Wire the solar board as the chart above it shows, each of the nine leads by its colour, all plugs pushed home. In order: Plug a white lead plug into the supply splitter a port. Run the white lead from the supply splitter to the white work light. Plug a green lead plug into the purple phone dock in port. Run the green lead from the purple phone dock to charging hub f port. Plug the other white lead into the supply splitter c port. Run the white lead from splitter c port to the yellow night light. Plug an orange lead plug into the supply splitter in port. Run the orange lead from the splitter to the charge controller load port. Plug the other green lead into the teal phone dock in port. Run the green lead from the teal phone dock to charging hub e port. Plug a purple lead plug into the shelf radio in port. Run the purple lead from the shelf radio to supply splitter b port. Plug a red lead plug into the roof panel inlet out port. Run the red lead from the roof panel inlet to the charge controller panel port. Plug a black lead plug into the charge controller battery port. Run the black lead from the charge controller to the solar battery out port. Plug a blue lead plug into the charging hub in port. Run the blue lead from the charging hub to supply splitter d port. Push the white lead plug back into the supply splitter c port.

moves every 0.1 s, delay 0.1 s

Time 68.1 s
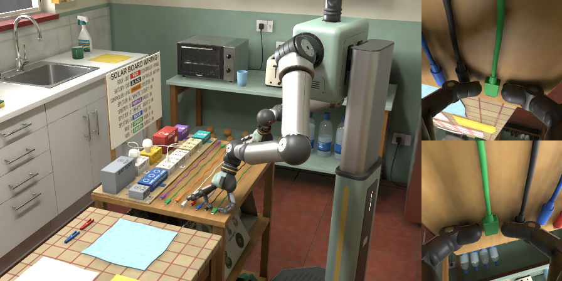C522 R556738800498588547408480533018t500480628i523603629m500517631r477603629e637675812 L503737662467588466591520464019t500519627i523400632m500483631r477398629e565654610

Rt500503501m500495500 Lt500498501m500505500
Rt500503501m500495500 Lt500498502m500505500
Rt500500501m500500499 Lt500497502m500500499
Ri500498502m500497498r500499501 Lt500501501i500498498m500503498r500501501
Rt500501500i500495504m500495497r500494505 Lt500499500i500501501m500505497r500505504
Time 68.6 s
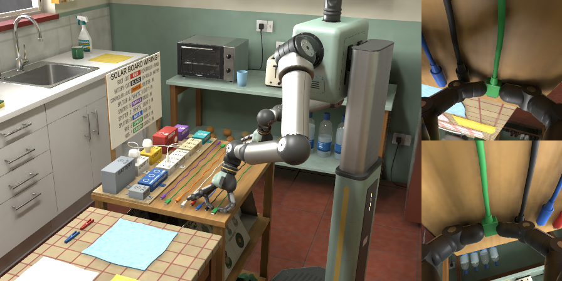C522 R556738799498588547408480533012t500483628i523603629m500512631r477603629e637675812 L504737662467588466591520464012t500517628i523400632m500487631r477397629e564653609

Ri500494505 Li500503503r500506505
Ri500494505r500494505 Li500505504r500506505
R499501501i500494505r500494505 L499501500i500505504r500506505
R499500501i500494505r500494505 L499500500i500505504r500506505
R499499502i500493505r500494504 L499499500
